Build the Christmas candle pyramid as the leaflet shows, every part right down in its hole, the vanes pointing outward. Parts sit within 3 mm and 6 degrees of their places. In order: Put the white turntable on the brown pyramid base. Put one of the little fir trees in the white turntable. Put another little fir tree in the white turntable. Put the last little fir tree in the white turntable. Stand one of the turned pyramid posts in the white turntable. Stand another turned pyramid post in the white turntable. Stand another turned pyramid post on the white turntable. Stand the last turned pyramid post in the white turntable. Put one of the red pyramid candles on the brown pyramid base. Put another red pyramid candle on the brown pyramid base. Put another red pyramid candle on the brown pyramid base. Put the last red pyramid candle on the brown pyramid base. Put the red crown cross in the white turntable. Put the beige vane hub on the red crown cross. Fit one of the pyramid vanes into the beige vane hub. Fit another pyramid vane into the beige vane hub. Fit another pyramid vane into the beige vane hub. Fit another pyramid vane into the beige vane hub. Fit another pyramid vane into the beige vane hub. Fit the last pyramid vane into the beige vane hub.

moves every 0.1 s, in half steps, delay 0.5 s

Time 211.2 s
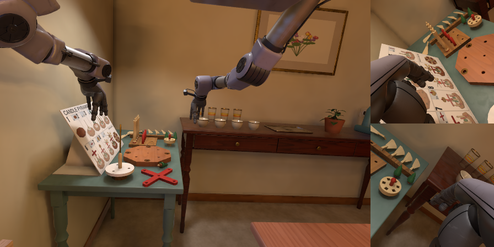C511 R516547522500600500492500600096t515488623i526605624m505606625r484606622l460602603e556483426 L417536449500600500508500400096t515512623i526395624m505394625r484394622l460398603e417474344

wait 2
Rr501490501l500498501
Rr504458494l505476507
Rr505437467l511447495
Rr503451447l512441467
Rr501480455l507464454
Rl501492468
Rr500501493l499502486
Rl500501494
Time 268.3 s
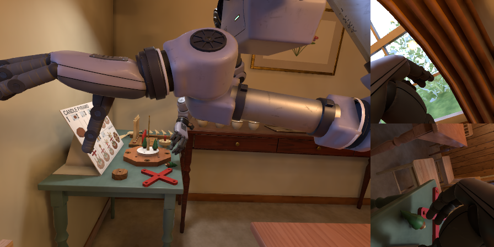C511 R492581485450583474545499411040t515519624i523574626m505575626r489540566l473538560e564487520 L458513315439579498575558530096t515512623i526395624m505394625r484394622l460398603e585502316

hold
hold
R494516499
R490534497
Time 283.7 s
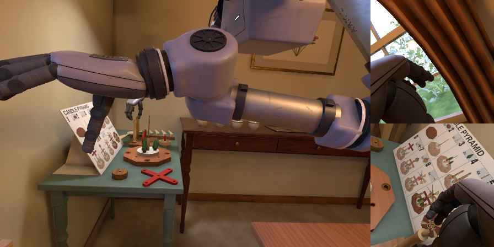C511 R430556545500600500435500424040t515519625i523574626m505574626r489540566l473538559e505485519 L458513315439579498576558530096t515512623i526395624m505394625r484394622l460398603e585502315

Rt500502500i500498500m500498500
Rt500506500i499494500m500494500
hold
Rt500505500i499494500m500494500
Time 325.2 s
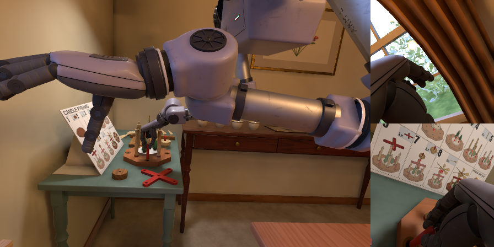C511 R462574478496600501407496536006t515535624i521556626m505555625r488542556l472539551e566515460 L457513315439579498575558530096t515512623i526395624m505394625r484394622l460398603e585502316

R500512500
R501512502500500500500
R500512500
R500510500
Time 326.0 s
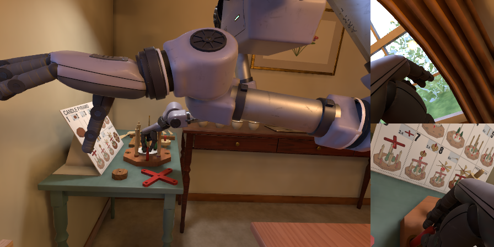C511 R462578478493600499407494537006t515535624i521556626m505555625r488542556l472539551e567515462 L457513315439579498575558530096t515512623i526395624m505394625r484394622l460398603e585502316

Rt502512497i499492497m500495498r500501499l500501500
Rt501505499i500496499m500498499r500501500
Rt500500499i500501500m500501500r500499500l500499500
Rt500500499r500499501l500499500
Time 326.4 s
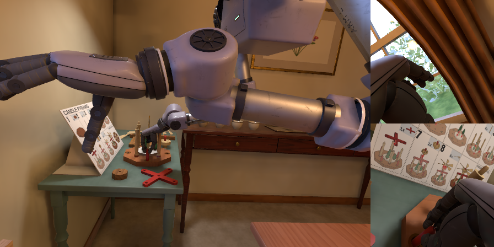C511 R462580478493600499407494537006t515535624i521556626m505555625r488542556l472539551e567515462 L457513315439579498575558530096t515512623i526395624m505394625r484394622l460398603e585502316

Rt500499500i500501500m500501500
Ri500501500m500501500
Rt500498500i500502500m500502500
Rt500495500i501507500m500508500r500500502l500500502
Rt500492500i501510499m500511500r500499505l500499505
Rt500494500m500508500r500499505l500498505
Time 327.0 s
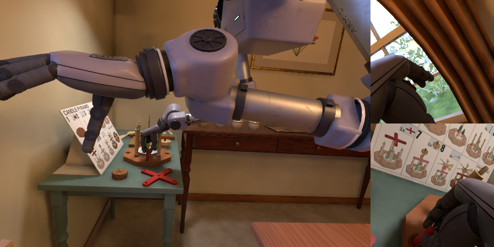C511 R462580478493600499407494537009t515533624i521558626m505556625r488542557l472539551e567515462 L457513315439579498575558530096t515512623i526395624m505394625r484394622l460398603e585502316

Rt500498500r500499505l500499505
Ri500501500r500499504
Rr500499503l500500502
R500482500r500500502
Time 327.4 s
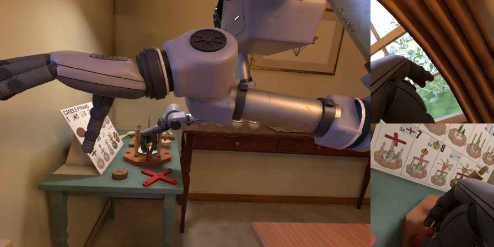C511 R462580478493600499407494537022t515528624i522564626m505564625r488541559l473539554e567515462 L457513315439579498575558530096t515512623i526395624m505394625r484394622l460398603e585502316

R503456500l500500501
R499428506
R493408511500496500500
R480400520502494499500
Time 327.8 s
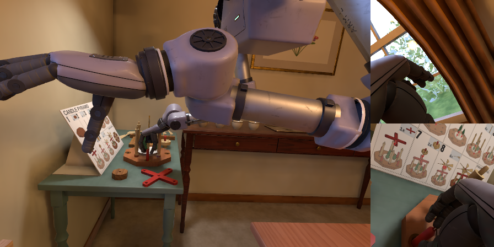C511 R462580478493600499407494537028t515525624i522568625m505568625r489540565l473538559e567515462 L457513315439579498575558530096t515512623i526395624m505394625r484394622l460398603e585502316

R467400533500494497500
R451412548500496497500
R442428563502496499500
R438448576502494499500
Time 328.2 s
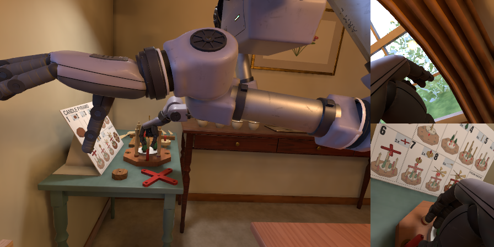C511 R461566479493600498407494536027t515525624i522568625m505568625r489540566l473538559e568514464 L458513315439579498575558530096t515512623i526395624m505394625r484394622l460398603e585502315

R441466587
R452488598500496500500
R466506603500494500500
R481524606
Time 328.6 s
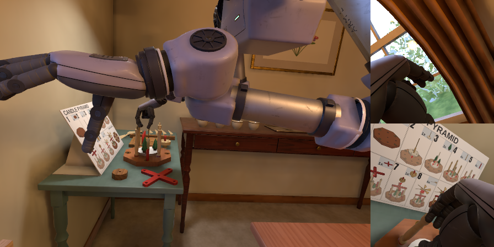C511 R452548488494600499405495532027t515525624i522568625m505568625r489540566l473538559e559513483 L457513315439579498576558530096t515512623i526395624m505394625r484394622l460398603e585502315

R491538606501496502500
R500550604503494500500
R503554602503494500500
R502556600500496500500
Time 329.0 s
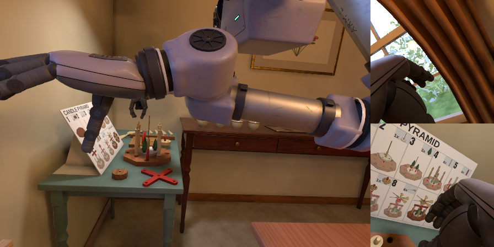C511 R442544508495600499404496528027t515526624i522568625m505568625r489540566l473538559e550500512 L457513315439579499576558530096t515512623i526395624m505394625r484394622l460398603e585502315

R501558598500496500500
R501558598503496500500
R500560597503494500500
R498558588
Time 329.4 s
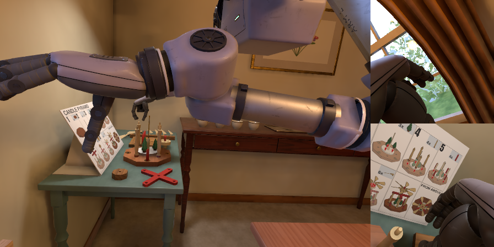C511 R441553530496600500403496524027t515526624i522568625m505568625r489540566l473538559e547489523 L458513315439579498576558530096t515512623i526395624m505394625r484394622l460398603e585502315

R497554584502496499500
R498548562
R498542540503498500500
R498540517
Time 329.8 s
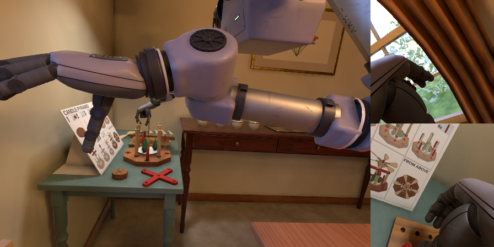C511 R441565551496600500402496521027t515526624i522568625m505568625r489540566l473538559e540490523 L458513315439579498576558530096t515512623i526395624m505394625r484394622l460398603e585502316

R499538506
R498524501
hold
hold
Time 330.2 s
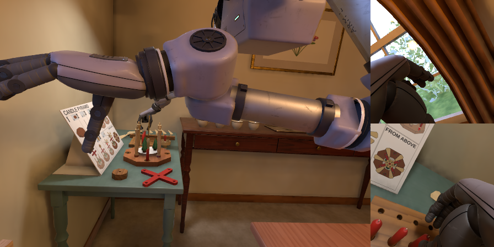C511 R441575565496600500402496519027t515526624i522568625m505568625r489540566l473538559e527493519 L457513315439579498575558530096t515512623i526395624m505394625r484394622l460398603e585502316

hold
Rt500501500i500499500m500499500
Rt500504500i500496500m500495500
Rt500505500i500495500
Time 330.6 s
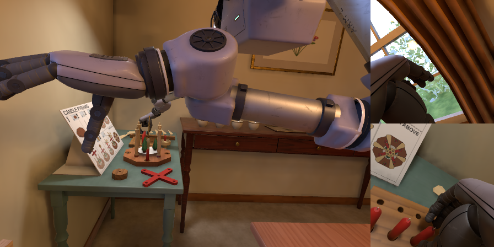C511 R441581565496600500402496519027t515526624i522568625m505568625r489540566l473538559e522495517 L457513315439579498575558530096t515512623i526395624m505394625r484394622l460398603e585502316

Rt500504500i500495500m500495500
Rt500504500i500495500m500495500
Rt500504500i500495500m500495500
Rt500504500i500495500m500495500
Rt500504500i500495500m500495500
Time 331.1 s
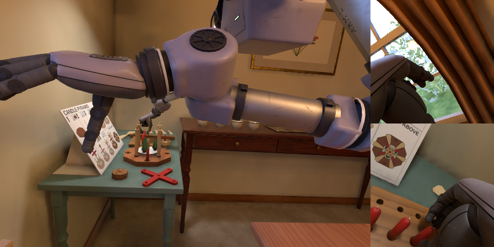C511 R441581565496600501402496519022t515528624i522566625m505565625r489540566l473538559e522495517 L457513315439579498575558530096t515512623i526395624m505394625r484394622l460398603e585502316

Rt500499500i500499500m500495500
Rm500494500
Rt501506499i500496499m500499499
Rt501513497i499494498m500498498r500500497l500500498
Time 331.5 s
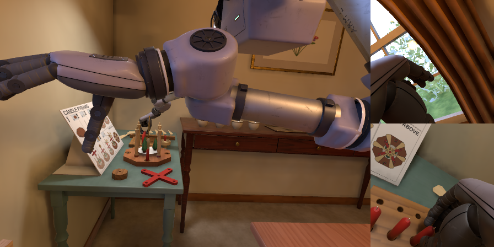C511 R441581565496600501402496519011t515533624i522559625m505558625r489540566l473538559e522495517 L457513315439579498575558530096t515512623i526395624m505394625r484394622l460398603e585502316

Rt501512497m500499498
R500486500t501511497i499494498m500497498r500500497l500500497
R500466500i499493498m500496498r500500497
R501440494500498500500l500500498
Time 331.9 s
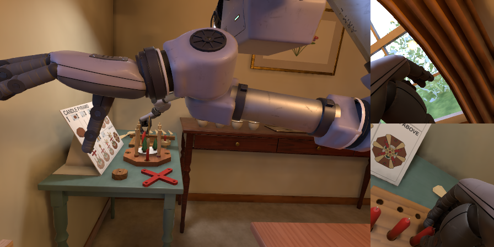C511 R441581565496600501402496519008t515532625i521557626m505553626r489540566l473538559e522495517 L457513315439579498575558530096t515512623i526395624m505394625r484394622l460398603e585502316

R499422486i499492497r500500497l500500498
R497414464t501511496r500501497l500500498
R496416442499498498500t501513496i499491497m500496498l500501498
R495426422t502514495m500495498r500501498l500501498
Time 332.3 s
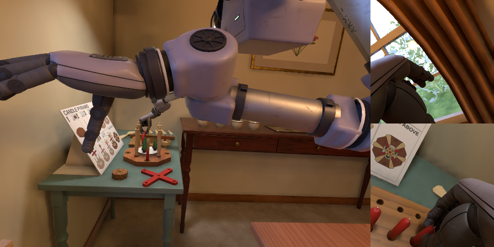C511 R441579565496600501402496519006t515535624i521558626m505554625r489540562l473538557e525494518 L457513314439579498575558530096t515512623i526395624m505394625r484394622l460398603e585502315

R497436411498498501500r500501498l500501498
R500450403498498501500l500501498
R505460399i499490496r500501499
R515470399497496500500
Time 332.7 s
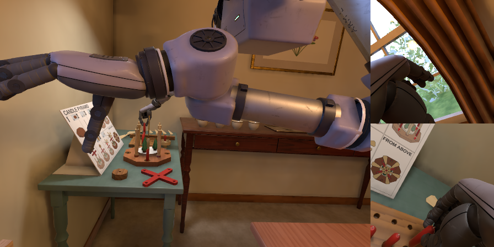C511 R440563560496600501402496518006t515535624i521557626m505554625r488541559l473538554e538485527 L457513315439579499576558530096t515512623i526395624m505394625r484394622l460398603e585502315

R530476398
R553488408
R571498422498498501500
R587508439
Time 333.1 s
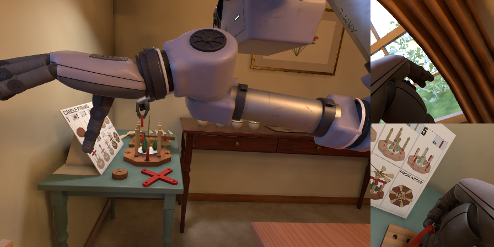C511 R440550541496600501401496516005t515536624i521558626m505553625r488542556l472539552e545479531 L458513315439579498576558530096t515512623i526395624m505394625r484394622l460398603e585502315

R594514452
R598524459499496498500
R597536465
R583550476
